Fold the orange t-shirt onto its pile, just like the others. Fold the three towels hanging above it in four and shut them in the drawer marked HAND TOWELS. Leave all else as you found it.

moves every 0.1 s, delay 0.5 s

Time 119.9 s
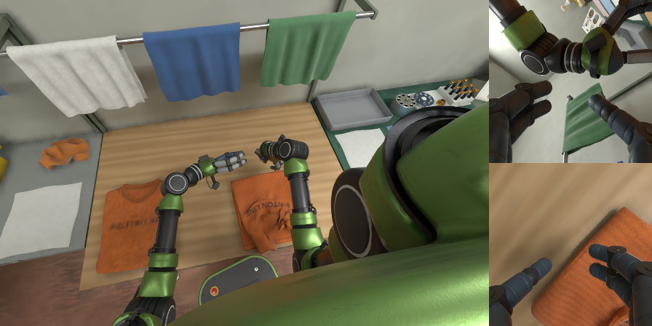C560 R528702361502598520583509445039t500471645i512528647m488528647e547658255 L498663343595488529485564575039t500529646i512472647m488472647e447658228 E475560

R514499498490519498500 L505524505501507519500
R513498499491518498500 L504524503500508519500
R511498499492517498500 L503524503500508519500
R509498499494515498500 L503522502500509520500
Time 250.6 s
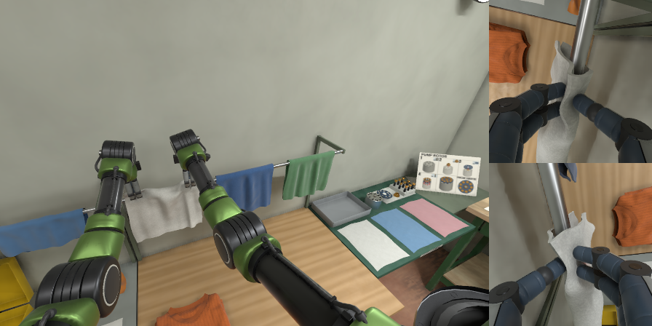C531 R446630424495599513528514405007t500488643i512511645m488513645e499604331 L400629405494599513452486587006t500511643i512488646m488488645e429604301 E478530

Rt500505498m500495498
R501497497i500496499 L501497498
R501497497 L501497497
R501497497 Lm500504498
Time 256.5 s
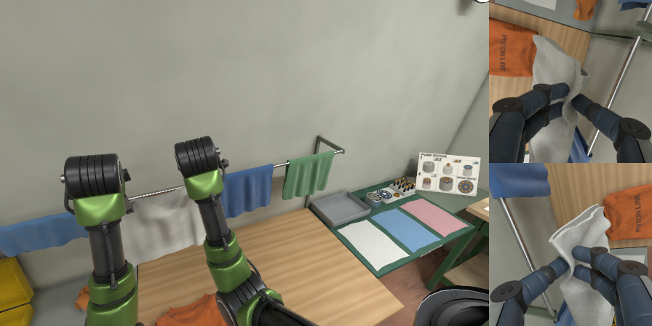C531 R466604377486593533522535409002t500490644i512510646m488509645e501634313 L420604358486593533450465579002t500510643i512490645m488490645e440634287 E478530

R502506496499500500500 L502506496499500499500
R501503497 L501503497
hold
hold
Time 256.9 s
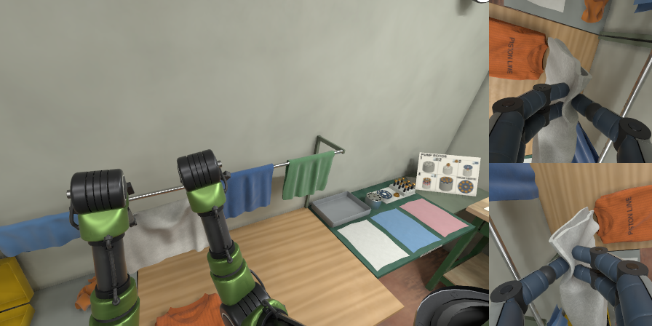C531 R467612374488595529522531408002t500490644i512510646m488509645e504640309 L421612355487595529450468580002t500510643i512490645m488490645e441640283 E478530

hold
hold
hold
L501499499
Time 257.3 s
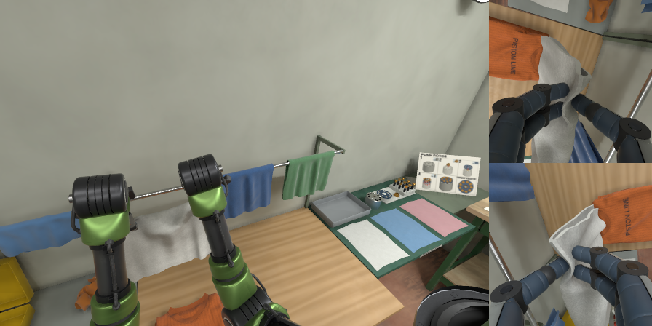C531 R468615373488595528522530407002t500490644i512510646m488509645e505642308 L422615354488595528449470581002t500510643i512490645m488490645e441642281 E478530

hold
hold
hold
hold
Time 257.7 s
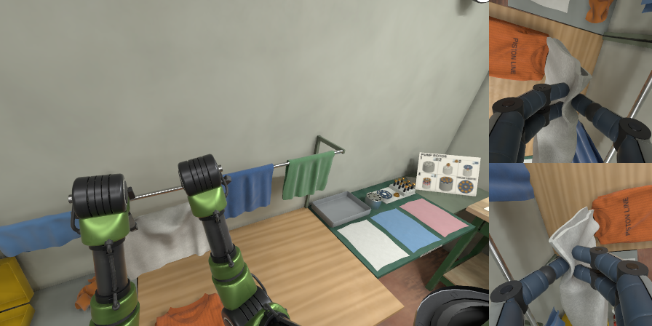C531 R467615373488595528522530407002t500490644i512510646m488509645e505642308 L421615354488595528449470581002t500510643i512490645m488490645e441642281 E478530

hold
hold
hold
hold
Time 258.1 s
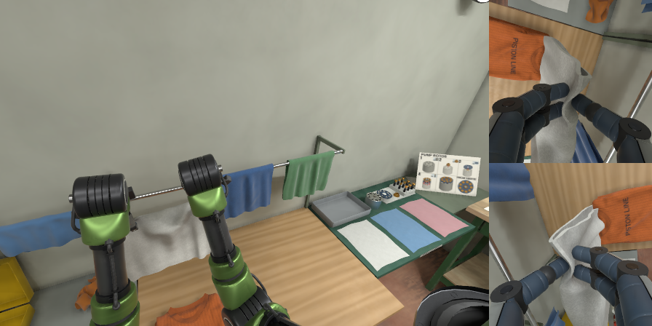C531 R467615373488595528522530407002t500490644i512510646m488509645e505642308 L422615354488595528449470581002t500510643i512490645m488490645e441642281 E478530

hold
hold
hold
hold
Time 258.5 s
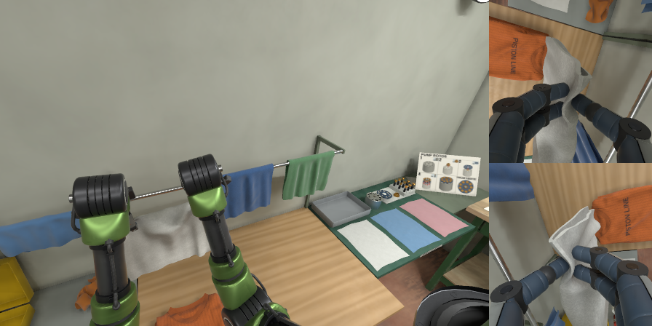C531 R467615373488595528522530407002t500490644i512510646m488509645e505642308 L422615354488595528449470581002t500510643i512490645m488490645e441642281 E478530

hold
hold
hold
hold
